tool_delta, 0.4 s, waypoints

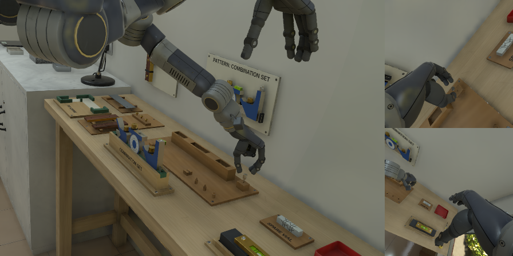R 151 93 679, 0 100 0, 83 0 56, 96, tips 15 -12 123, 21 106 124, 4 106 125, -13 107 122, -28 104 102. L 212 468 989, 0 100 0, -97 0 -25, 24, tips 15 -27 124, 23 -66 125, 6 -67 125, -10 -40 66, -22 -39 59. Base. Camera 534, 4 34 94, 99 -12 0

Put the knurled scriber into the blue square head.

R500500500 L499500521500500500501t500500500i500500500m500500500r500500500l500501499 B500500500
